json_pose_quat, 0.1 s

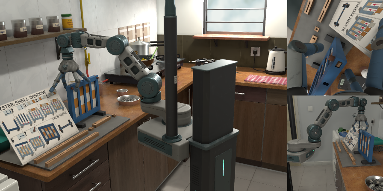R 595 284 1071, 0 0 -100, 100 9 0, 78, tips 0 -49 157, 121 0 141, 0 49 157, -121 0 141. Base. Camera -974 1100 1548, 72 -62 -30, -66 -75 -4
{"arm": {"position": [0.595, 0.284, 1.071], "rotation": [0.002, 0.673, 0.739, 0.001], "gripper": 0.078, "thumb": [0.000, -0.049, 0.157], "index": [0.121, 0.000, 0.141], "middle": [0.000, 0.049, 0.157], "ring": [-0.121, 0.000, 0.141]}, "base": [0.000, 0.000, 0.000]}

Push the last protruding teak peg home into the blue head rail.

{"arm": {"position": [0.595, 0.284, 1.083], "gripper": 0.079, "thumb": [0.000, -0.050, 0.157], "index": [0.123, 0.000, 0.138], "ring": [-0.124, 0.000, 0.138]}}
